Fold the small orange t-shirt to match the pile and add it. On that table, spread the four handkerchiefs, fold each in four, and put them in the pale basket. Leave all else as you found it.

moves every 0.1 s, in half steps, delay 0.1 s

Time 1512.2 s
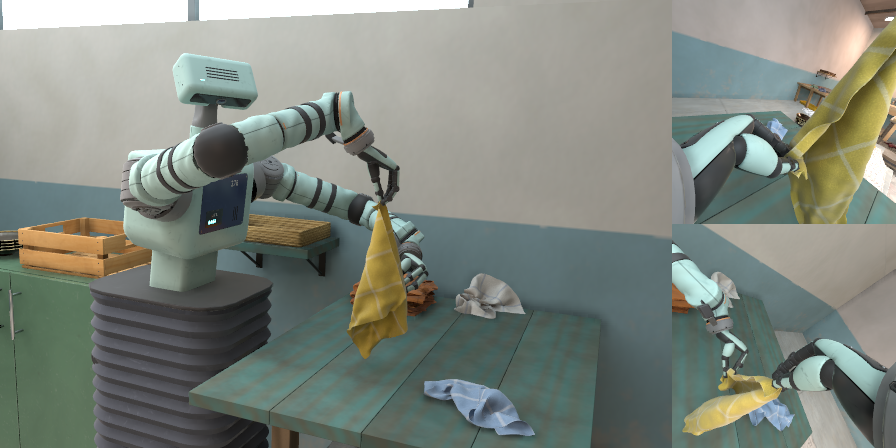C510 R525540570500600500598500518000t514541604i518547605m503542605e451514513 L537590583442548434425500566000t512468605i517459605m504461606e519562696

hold
hold
hold
hold
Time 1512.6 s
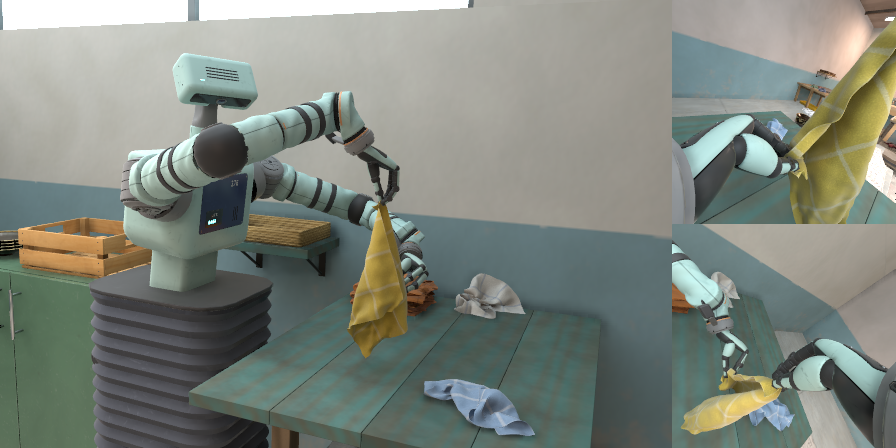C510 R525540570500600500598500518000t514541604i518547605m503542605e451514513 L537590583442548434425500566000t512468605i517459605m504461606e519562695

hold
hold
R496500499500502500500 L499492508504498495500
R493502497 L500486517509498488500
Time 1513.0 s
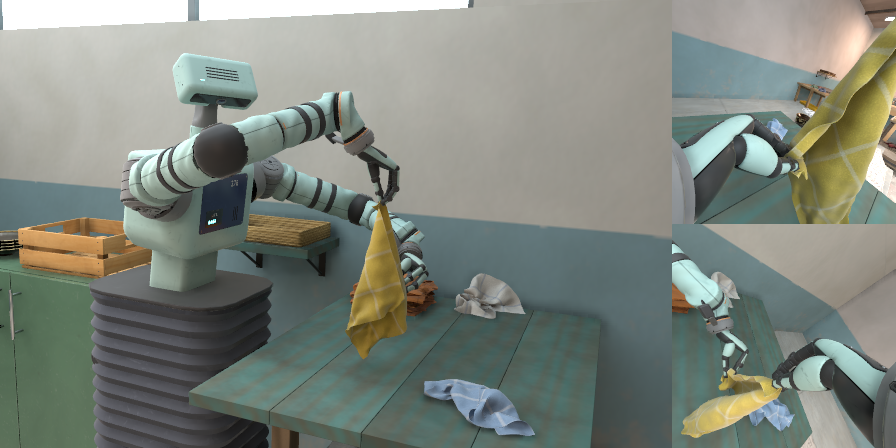C510 R524540570500600500598500518000t514541604i518547605m503542605e451514513 L538590583444550434424500565000t512468605i517459605m504461606e519561696

R486504497500504500500 L499478525514496482500
R482508497500506500500 L498474533518496477500
R479510498500508500500 L496472537520496476500e507410522
R479510498500508500500 L494472536520496476500e501422520
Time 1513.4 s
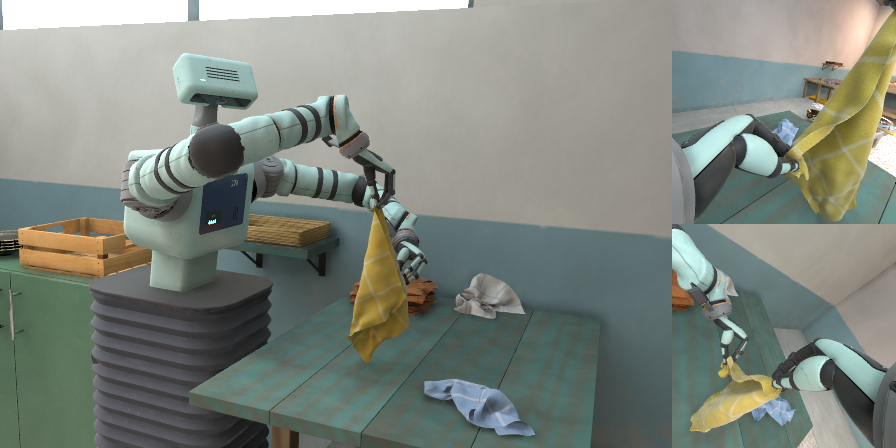C510 R521542569500600500599500513000t514541604i518547605m503542605e449514512 L538586591455566439422505563000t512468605i517459605m504461606e521544702

R478512500500506500500 L490472537520496476500
R478514502500506500500 L488472536520494476500
R477514504500506500500 L488472536520494476500
R476514506499506502500 L485472537520496476500
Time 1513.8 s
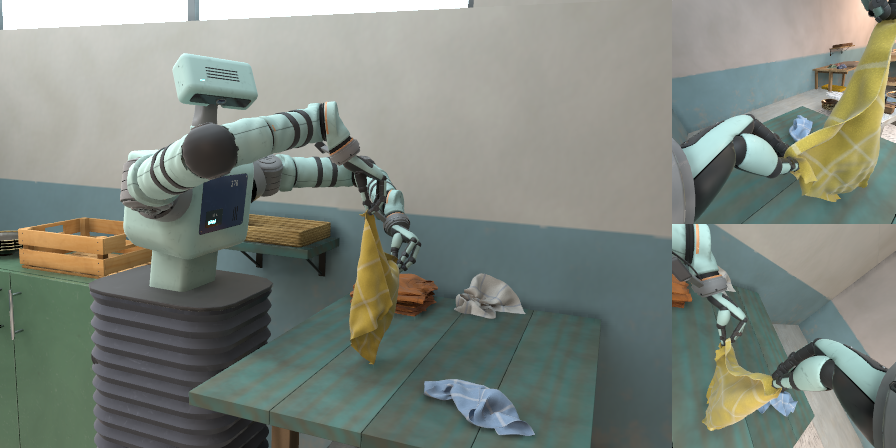C510 R517546569501600500600499508000t514541604i518547605m503542605e447514510 L537580599472581449421511560000t512468605i517459605m504461605e518535708

R476514508499506502500 L484472537523498479500
R477514510500508500500 L482470534528500483500
R474518511500508500500 L478472534529500486500
R472520513500506500500 L475472537530500488500
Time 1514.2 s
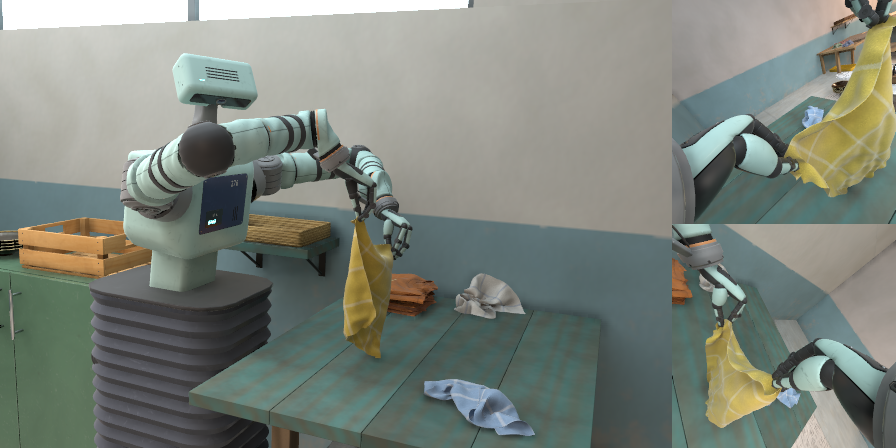C510 R512550572500600500600500503000t514541604i518547605m503542605e446513509 L534575608485593466422511561000t512468605i517459605m504461605e516526711

R468520516500506500500 L470470538530500488500
R466520517500506500500 L466468538530502488500
R466522517500506500500 L461470540530502488500
R465522519500506500500 L458470542531500486500
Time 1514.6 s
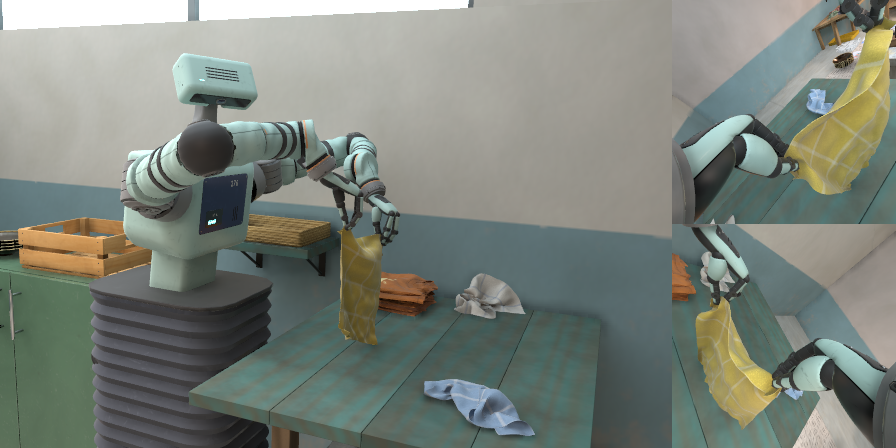C510 R505555575500600500600500498000t514541604i518547605m503542605e446512510 L528569618495599487423505563000t512468605i517458605m504461605e513517713

R462524520501506503500 L456468541533500487500
R463524522501506503500 L457470539532500489500
R469520518500506500500 L462476532524500492500
R478514513 L470482523519500495500
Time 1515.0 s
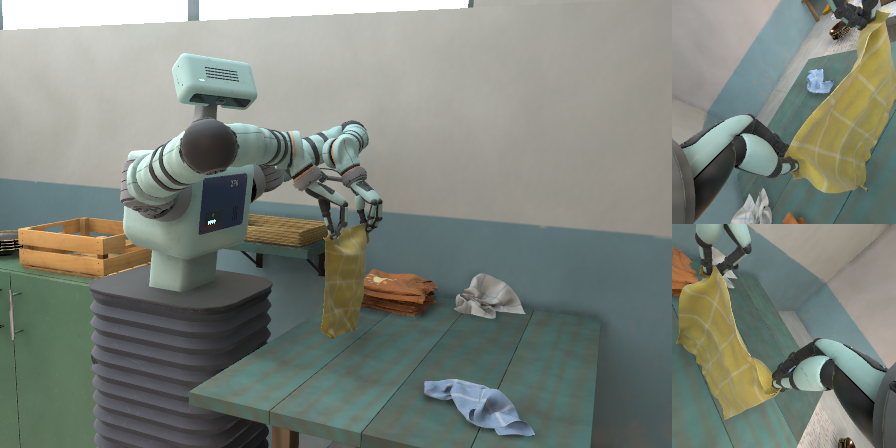C510 R498561579500600500600500493000t514541604i519548605m503542605e447512511 L520563627505600508422499563000t513468605i517458605m504461605e511509712

R488506508500502500500 L482490512
R495500502
hold
L498496499
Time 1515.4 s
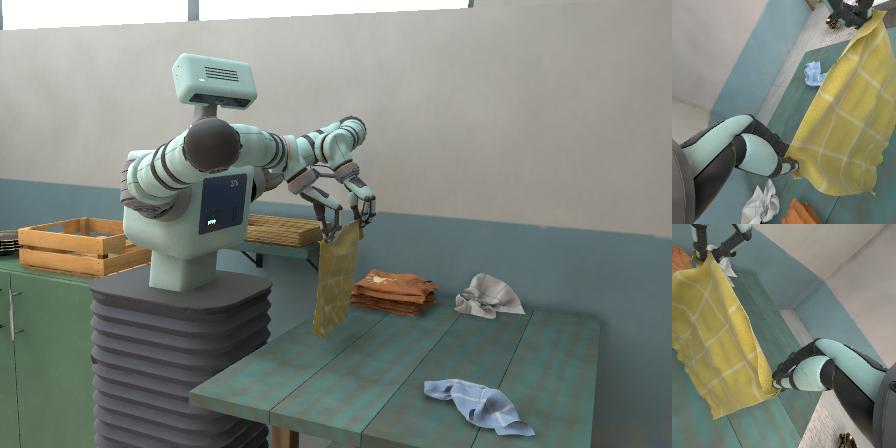C510 R496562580500600500600500492000t514541604i519548605m503542605e448511512 L518562629506599512422497563000t513468605i517458605m504461605e510507711

hold
hold
hold
hold
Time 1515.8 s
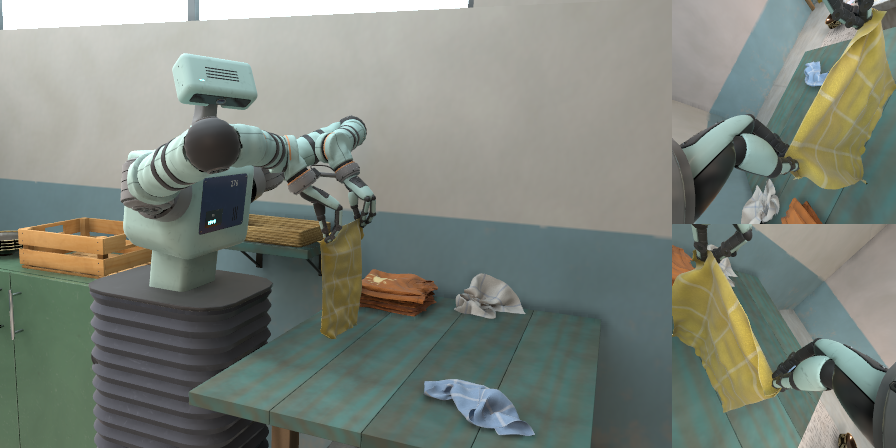C510 R496562580500600500600500492000t514541604i519548605m503542605e448511512 L518562629506599512422497563000t513468605i517458605m504461605e510507711

hold
hold
hold
hold
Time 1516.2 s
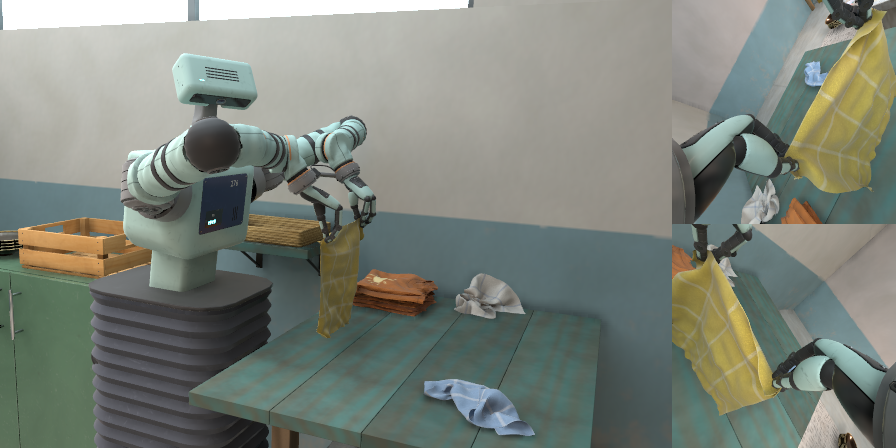C510 R497562580500600500600500492000t514541604i519548605m503542605e448511512 L518562629506599512422496563000t513468605i517458605m504461605e510507711

hold
hold
hold
hold
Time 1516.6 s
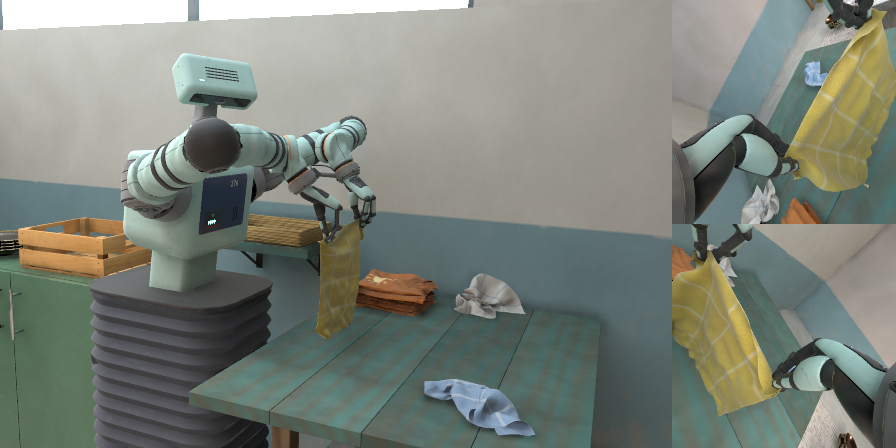C510 R496562580500600500600500492000t514541604i519548605m503542605e448511512 L518562629506599512422496563000t513468605i517458605m504461605e510507711

hold
hold
hold
hold
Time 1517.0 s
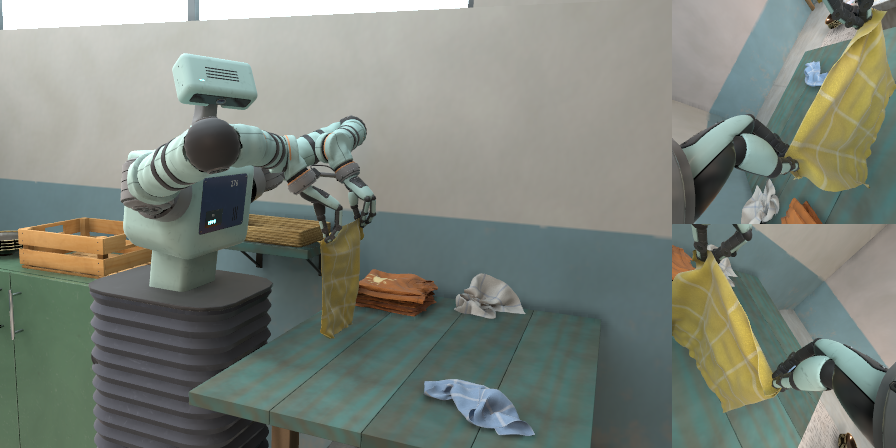C510 R496562580500600500600500492000t514541604i519548605m503542605e448511512 L518562629506599512422496563000t513468605i517458605m504461605e510507711

hold
hold
hold
hold
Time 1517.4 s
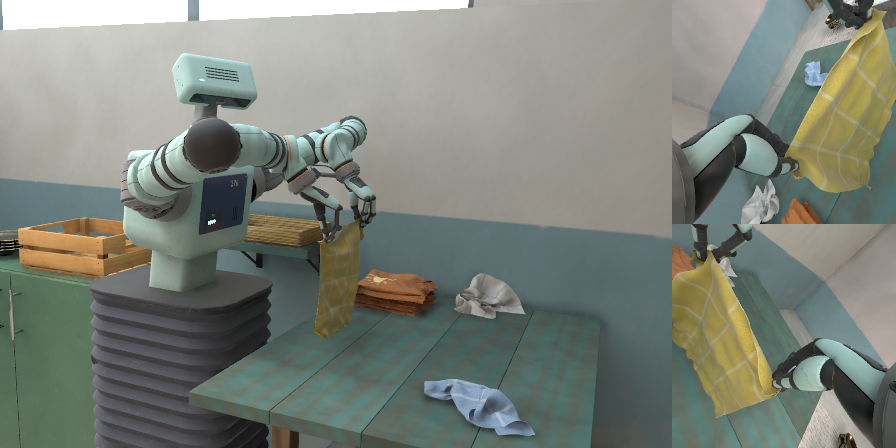C510 R496562580500600500600500492000t514541604i519548605m503542605e448511512 L518562629506599512422496563000t513468605i517458605m504461605e510507711

hold
hold
hold
hold
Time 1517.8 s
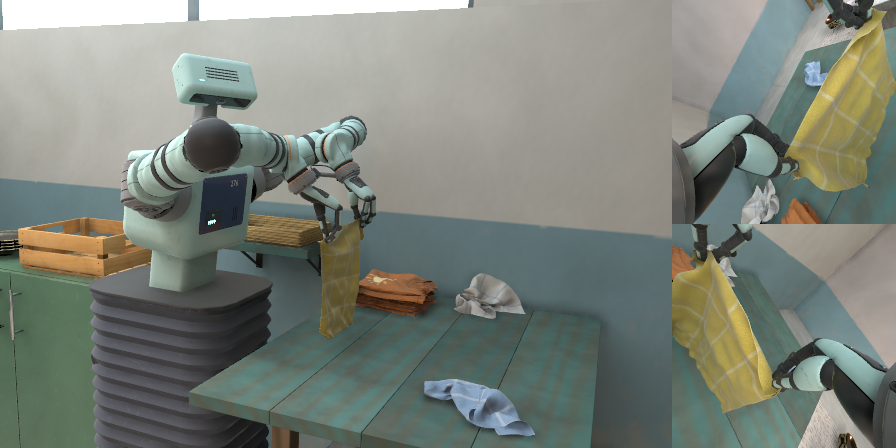C510 R496562580500600500600500492000t514541604i519548605m503542605e448511512 L518562629506599512422496563000t513468605i517458605m504461605e510507711

hold
hold
hold
hold
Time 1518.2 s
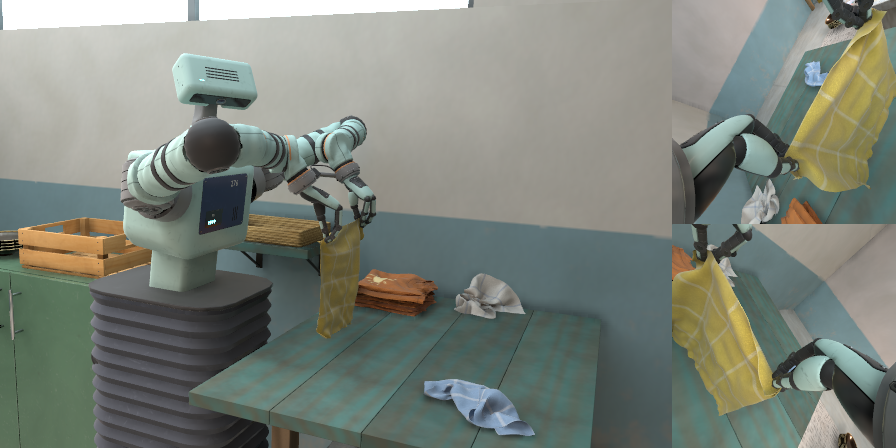C510 R496562580500600500600500492000t514541604i519548605m503542605e448511512 L518562629506599512422496563000t513468605i517458605m504461605e510507711

hold
R521496491 L519496490
R547496480 L545496477
R571496467499500497500 L571496466499502497500
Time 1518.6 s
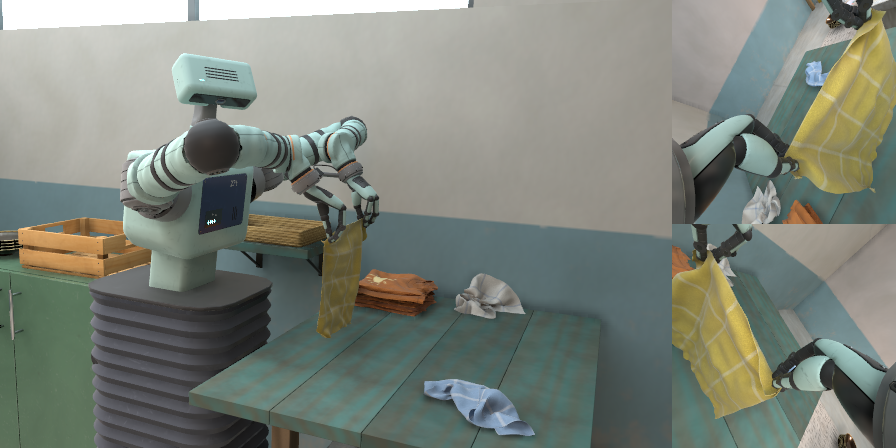C510 R502562578500600500600500492000t514541604i519548605m503542605e448513511 L523562626505599513422496563000t513468605i517458605m504461605e512508709

R588496457498502495500 L589494459498502495500e521512469
R592494456 L592494456497500497500
R587494459500500496500 L587492459495500496500
R581494463498500495500 L582492461
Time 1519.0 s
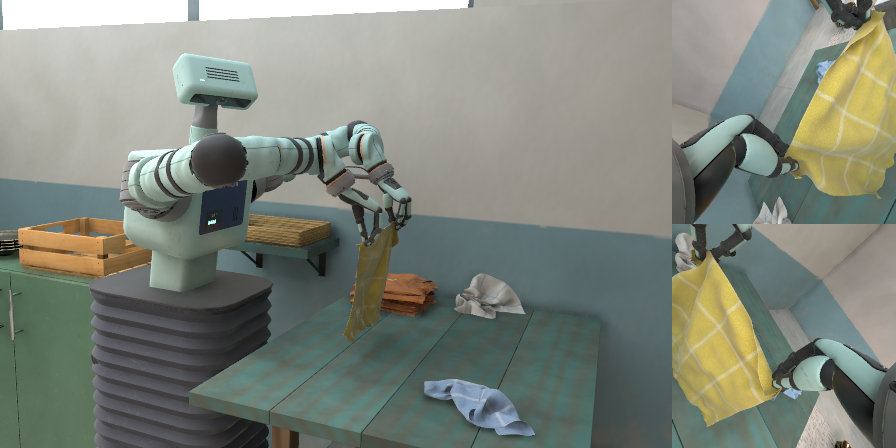C510 R522562569501600499600499492000t514541604i519548605m503542605e452519512 L543561617507599511423498563000t513468605i517458605m504461605e517511702

R578492464498502493500 L578494464498500495500
R573494466498502493500 L573494466496500494500
R568496469 L568494469496502494500
R563496471498500495500 L563494471
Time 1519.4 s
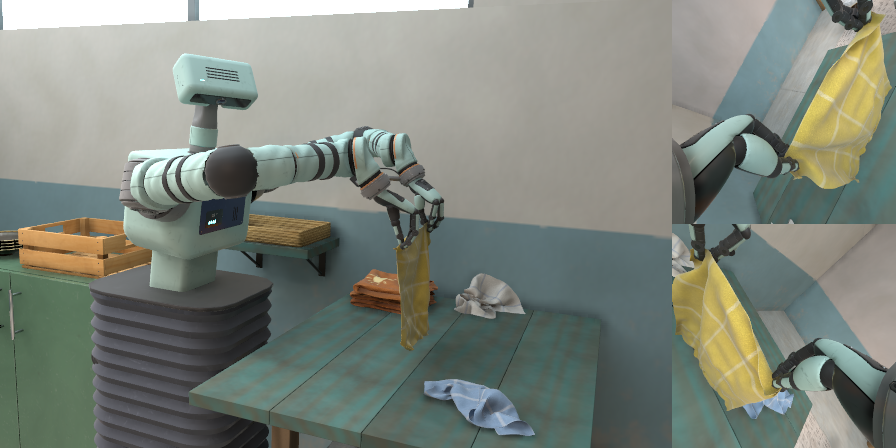C510 R539561561504600498599496491000t514541604i519548605m503542605e457523516 L561561609509599510423501564000t512468605i517458605m504461605e521515693

R558494471 L558496471498500495500
R555494474498502495500 L555496474496500494500
R549496478498502493500 L550494477496500494500
R544496481 L545494479
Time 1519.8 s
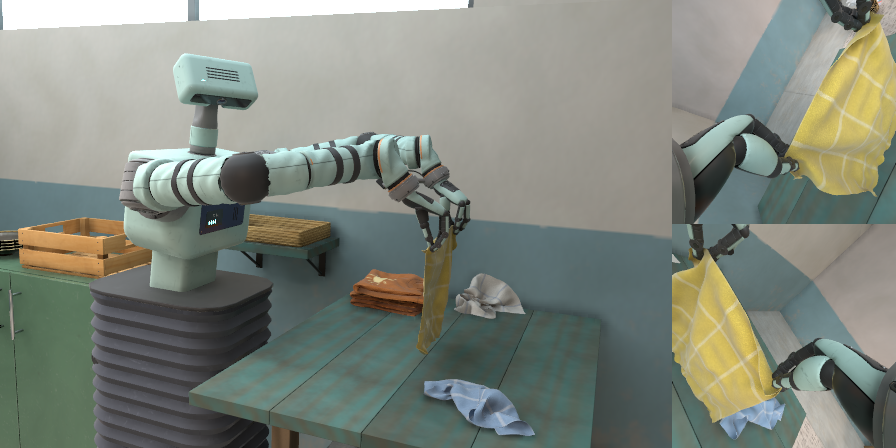C510 R552561555506600497599494490000t514541604i519548605m503542605e462526521 L574560604511599508423504564000t512468605i517458605m504462605e523519684

R540496481498500495500 L538496478498500495500
R534496483498500495500 L533496481496500494500
R529496486498502495500 L529496486
R525496490498502495500 L526496489498502495500
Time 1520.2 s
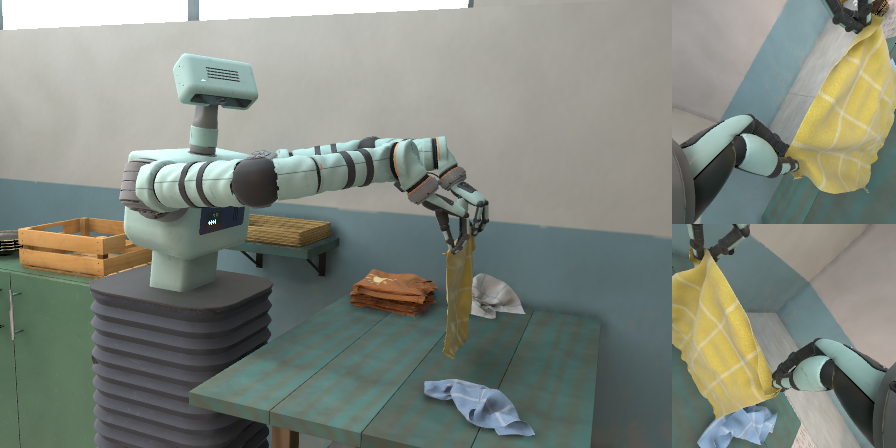C510 R561561551508600496599491490000t514541604i519548605m503542605e466528526 L582560599513599506423506564000t512468605i517458605m504462605e524521678

R521496491498500495500 L519496490
R514496492498500495500 L514494492497500497500
R509496493500502496500 L511494494497500497500
R505496498500502496500 L506496496498500495500
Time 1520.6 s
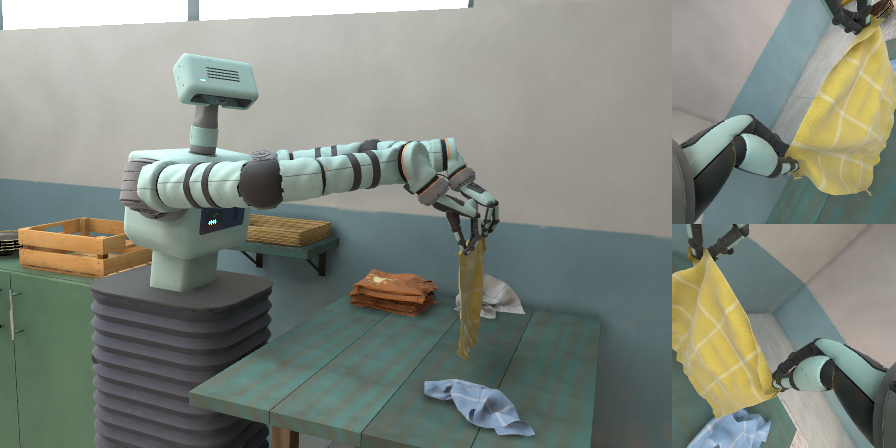C510 R565561549511599495599488489000t514541604i519548605m503542605e467528528 L587560597515599505424509564000t512468605i517458605m504462605e524523675

R500498500498500495500 L499500497498500495500
R495506502497500492500 L495506502497500492500
R490514505495500492500 L490514505495502492500
R484522507495500490500 L484522507495502492500e500508522
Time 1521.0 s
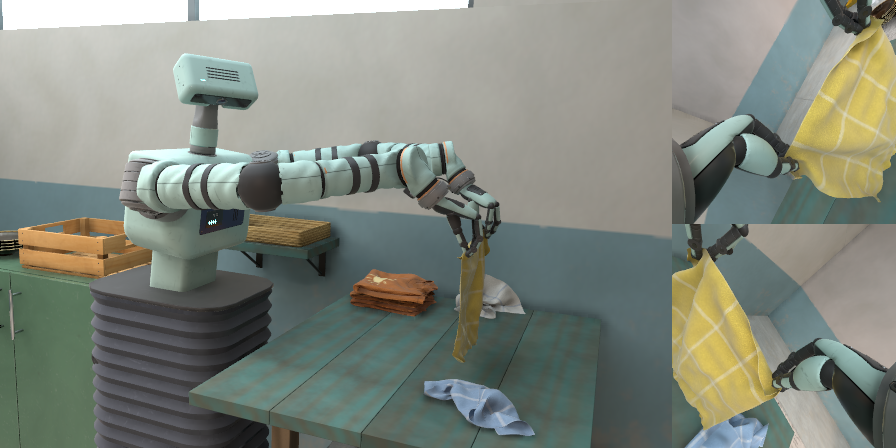C510 R565563550516598492598483489000t514541604i519548605m503542605e466530526 L587562597521598502425515564000t512468605i517459605m504462605e525524678

R481528505497500490500 L480526507495502492500
R480528507498500493500 L480528507497500492500
R480528507496500494500 L480528507498500493500
R479526509498500495500 L479526509498500495500
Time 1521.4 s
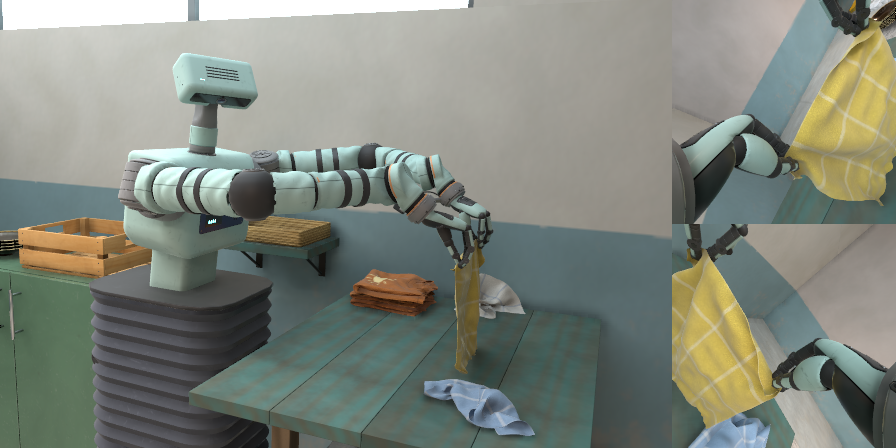C510 R562569551523597490597476490000t514541604i519548605m503542605e463534522 L583569599527596499426521564000t512468605i517459605m504462605e525526683

R475526510500500496500 L476528512497500497500
R472526513497500497500 L473526513499502497500
R469528514497500497500 L470526512500502496500
R469526514500500496500 L467528513498500495500
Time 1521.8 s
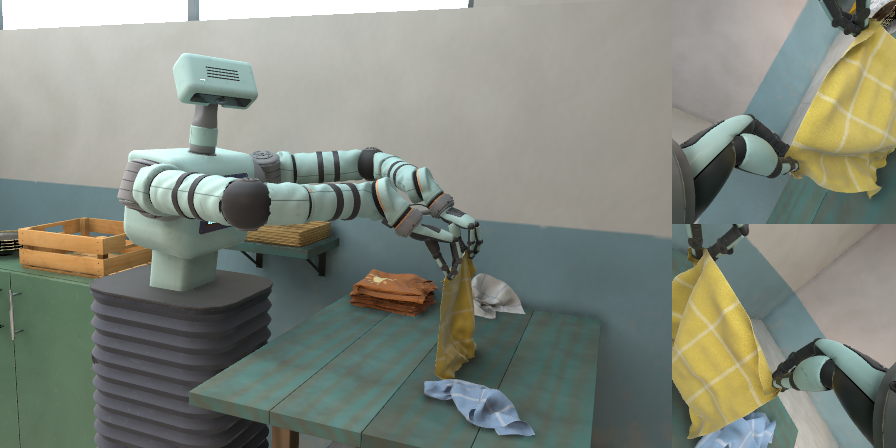C510 R556576553526596488596473490000t514541604i519548605m503542605e461538518 L578575601530595497428525565000t512468605i517459605m504462605e524530688

R467528513500500496500 L466530515497500497500
R464530514497500497500 L464530514499500497500
R464530516497500497500 L464528516500500496500
R464530516499500497500e490518492 L464528516498502495500
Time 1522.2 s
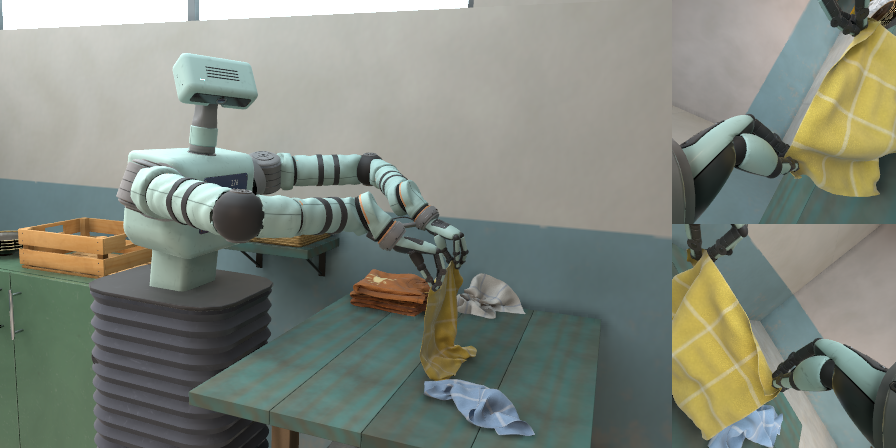C510 R549583557529595487595470490000t514541604i519548605m503542605e458543516 L571583605533594496429528564000t512468605i517459605m504462605e523534694

R464528516500500496500e490518492 L464528516
R464528516498500495500 L466528517499500497500
R466528517497500497500 L466528515498500495500
R466528515499500497500 L467528513498500495500e496520511
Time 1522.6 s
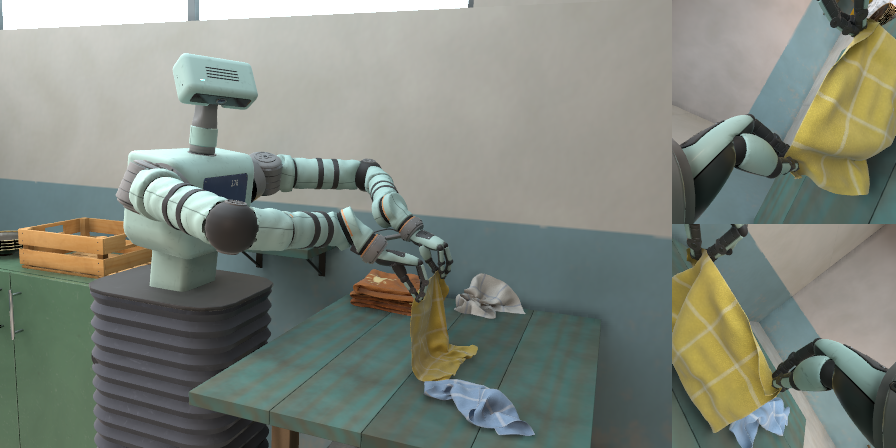C510 R542590560532593485594466491000t514541604i519548605m503542605e455547514 L563589608536593494430532564000t512468605i517459605m504462605e522539698

R467528513499500497500 L467528513499500497500e496518511
R469528514497500497500 L469528514499500497500e496522511
R471530514498500495500 L469528514500500496500e495524513
R472528513 L472528513500500496500e495526509
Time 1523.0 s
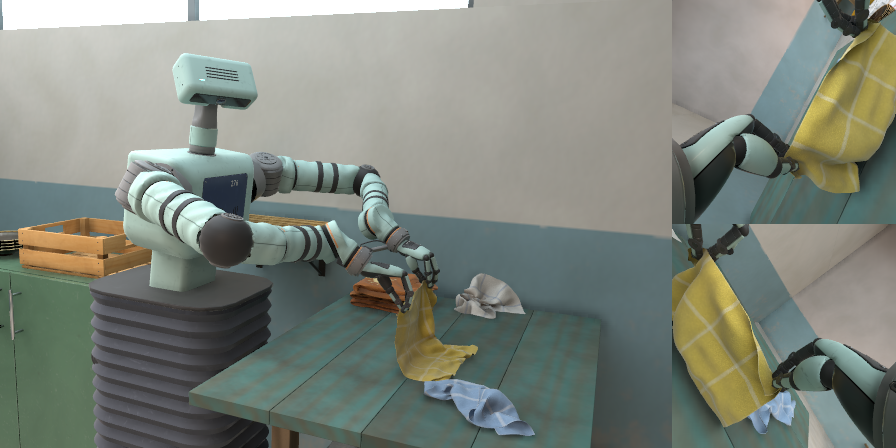C510 R535597563535592484593463491000t514541604i519548605m503542605e453554513 L557596611539592493431534564000t512468605i517459605m504462605e521544701

R470528512499500497500 L472530513499500497500e494524510
R469530514499498497500 L469530514499502497500
R469528514497500497500 L470528512498502495500
R469528514497500497500 L470528512
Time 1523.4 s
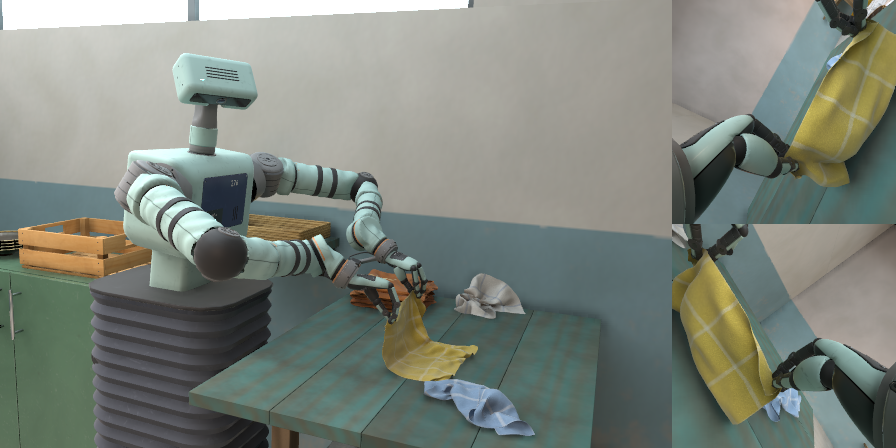C510 R529604566537591483592461492000t514541604i519548605m503542605e450560513 L550603614542590491433537564000t512468605i517459605m504462605e519549704

R472528511500500496500 L472528513499500497500
R472528511500500496500 L472526511499500497500
R472526513499500497500e493522506 L472526511497500497500
R474524511497500497500e495520507 L474526511498500495500
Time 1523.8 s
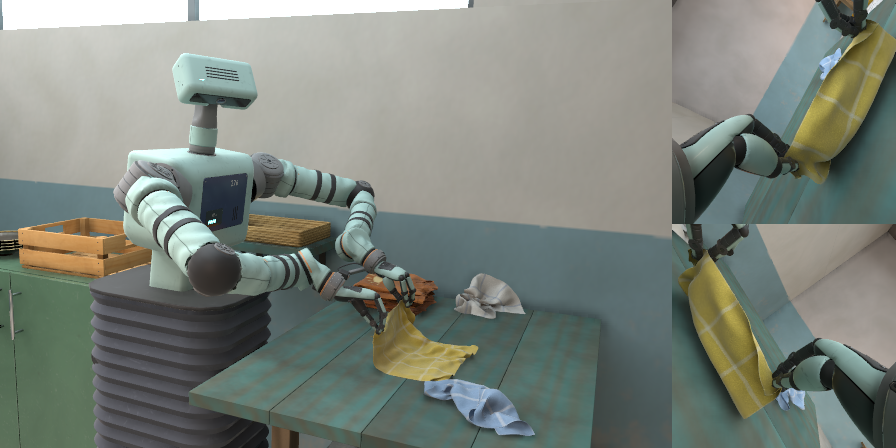C510 R523610569540590482591458492000t514541604i519548605m503542605e448566514 L545610616544589490433540563000t512468605i517459605m504462605e517556706

R474524511e492524505 L474524511500500496500
R477522510499500497500e492524505 L474522511499500497500
R477522510500500496500e491522507 L477522510499500497500
R477520508 L477520508499500497500
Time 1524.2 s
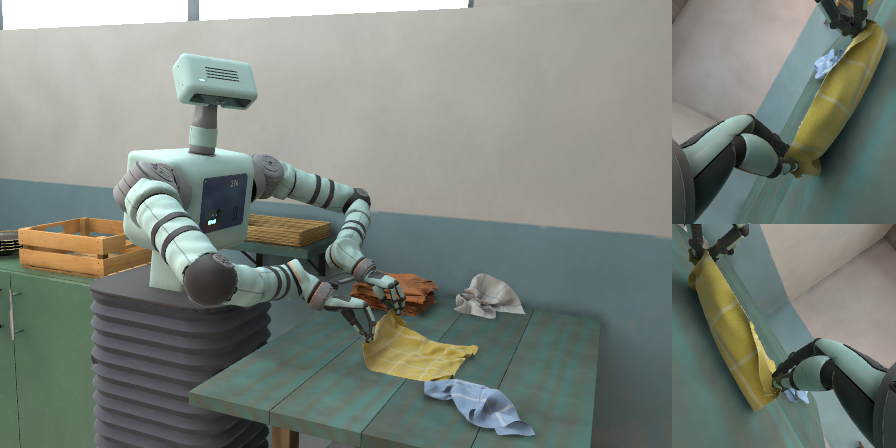C510 R518616571542589481589456493000t514541604i519548605m503542605e446572515 L540616619546588489435542563000t512468605i517459605m504462605e514561708

R479518509499500497500 L480518507499500497500
R479516509 L480518507499500497500e495512502
R480516507499500497500 L481516510
R483514506 L482514508499500497500
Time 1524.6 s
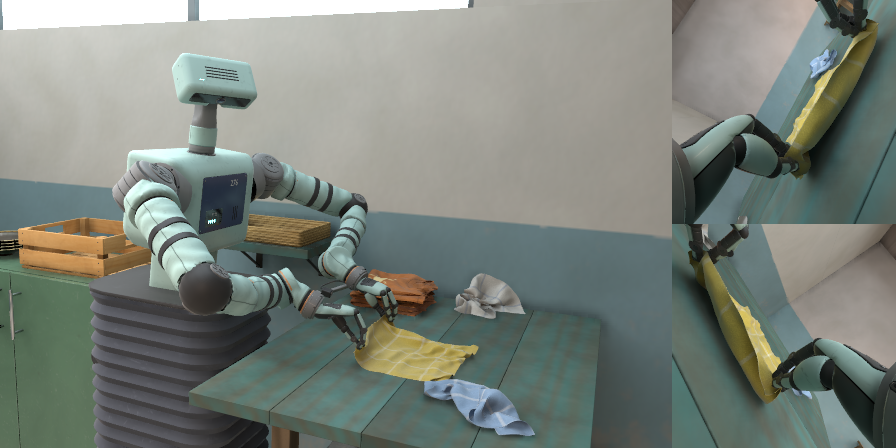C510 R514620573544588480589454493000t514541604i519548605m503542605e443576516 L535620621547587488435544563000t512468605i517459605m504462605e513564709

R483514506498500499500 L483514506
R484514509498500499500 L483514506501502498500
R484512507499500497500 L484510507
R488508504 L487508506499500497500
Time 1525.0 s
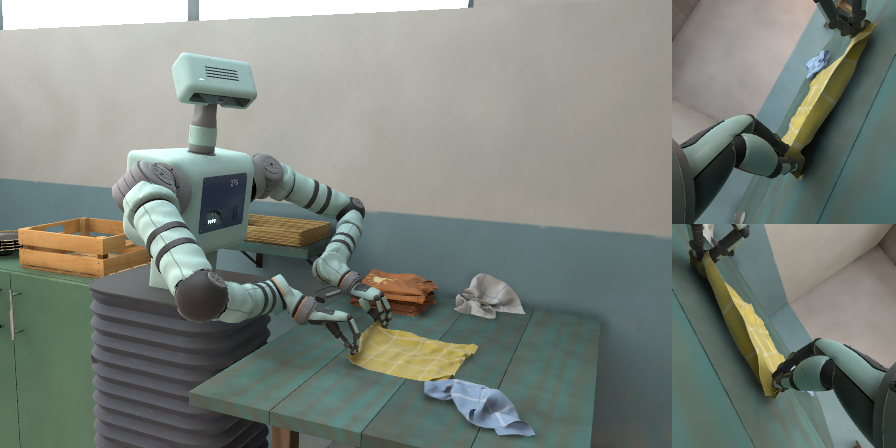C510 R511624574545587479588453494000t514541604i519548605m503542605e441579518 L532624622549587488436545563000t512468605i517459605m504462605e511567710

R492504503 L490504503
hold
L497500501
hold
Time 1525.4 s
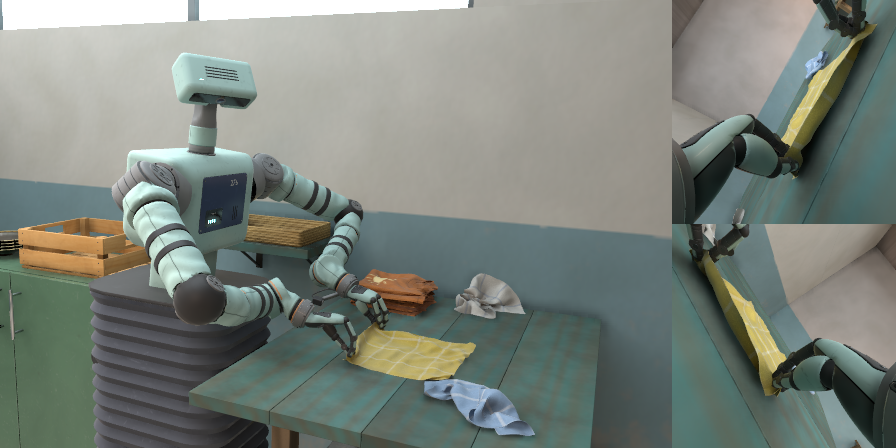C510 R510625575545587479588453494000t514541604i519548605m503542605e441580518 L531625622549586487437546563000t512468605i517459605m504462605e510569710

hold
L498496499
hold
Rt500506498i499496499m500498499 Lt501490497i500505498m500501499
Rt499496500i499502500m500506500 Lt501499498i501496500m499492500
Rt499483501i500509500m500513500 Lt500508499i501485502m499481502
Rt499480500i500510500m500516500 Lt500511499i500482501m500480501
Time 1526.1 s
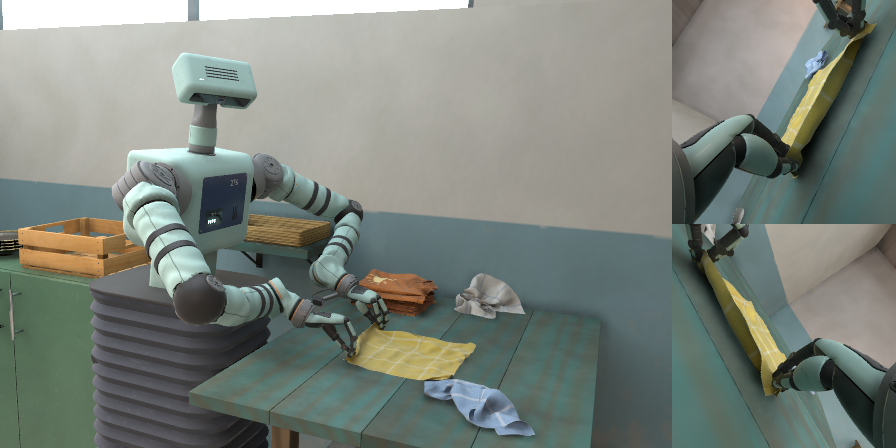C510 R510625575545587479588453494000t514540604i518549605m503544605e441580518 L531625622549586487437546563000t512469605i518458605m503458605e510569710

Rt499481499i500508500m501513500 Lt500511500i500483500m500487500
Rt500490499m500507500 Lt500506500i500489499
Rt500496500m500502500 Li500497499
hold
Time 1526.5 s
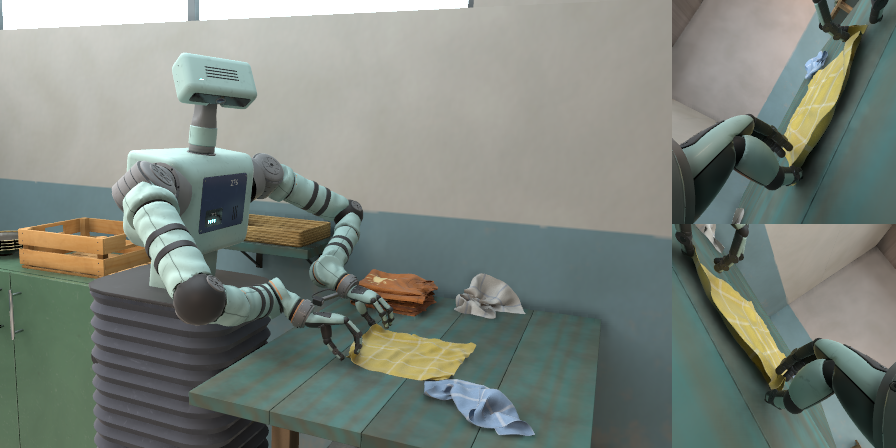C510 R510625575545587479588453494026t513520604i518558605m503559605e441580518 L531625622549586487437546563027t513480604i518440606m503441605e510569710

hold
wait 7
R491498501502500505500 L494496504500500506500
R484496502505500510500 L488496508501500513500
R481494504509500516500e504486491 L485494511503498520500
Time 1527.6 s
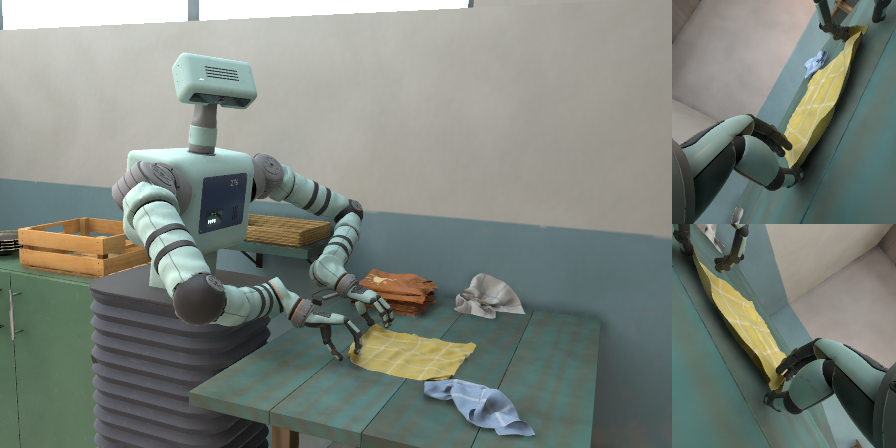C510 R509625575542588480589456493027t513519605i518559605m503559605e440580517 L530625623546588487435543563027t513480604i518441606m503441605e510567711

R480494503510500523500e507480488 L484492513502498527500
R480492503511500526500 L486492514504500529500
R482490502512500524500 L489492513504498529500
R485488501512502524500 L489488511504496527500e512460502
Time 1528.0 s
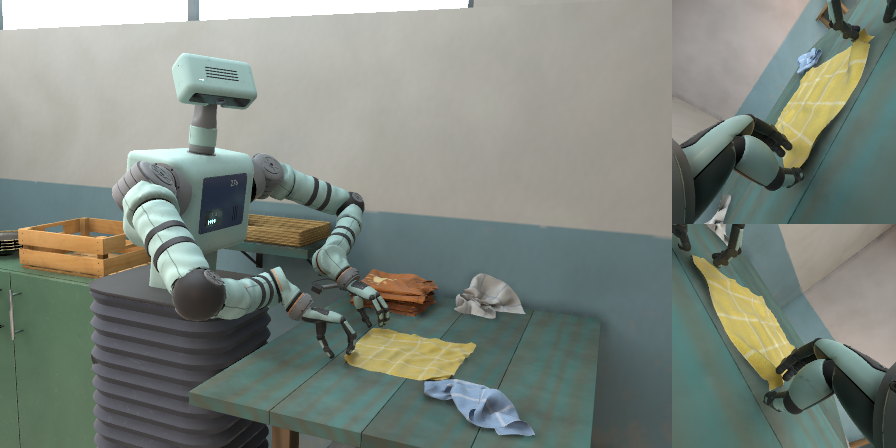C510 R504624576527596488596472490027t513519605i518559605m503559605e441576515 L527624626528596490427528563027t513480604i518441606m503441605e511560714

R486484497510506523500 L490484509507496526500
R489476496511508521500 L495476509508494524500
R493470497511508521500 L497468507509494521500
R498466495509508516500e516472493 L500466504507496516500
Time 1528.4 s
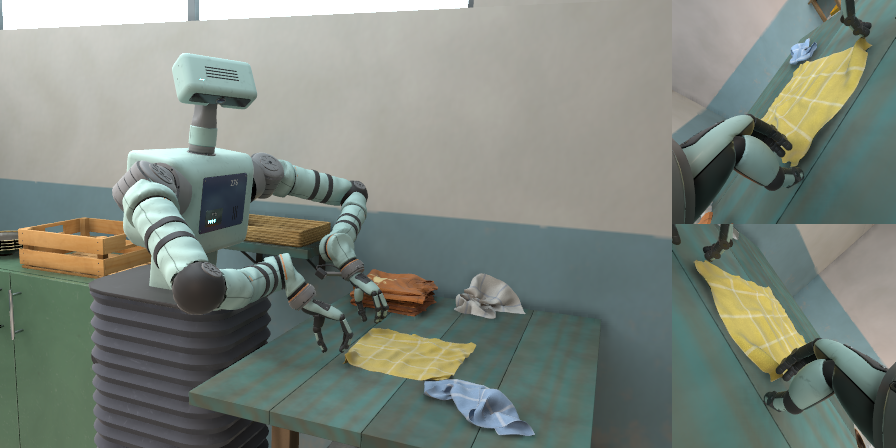C510 R501621575509599496598490484027t513519605i518559605m503559605e442572513 L525621628509599495421510560027t513480604i518441606m503441605e514551714

R505464493505508510500e517470496 L507466498505496510500
R517464489502506505500 L520464493504496506500
R527464485501506503500 L530462488502496505500
R541464477501506503500 L541462482
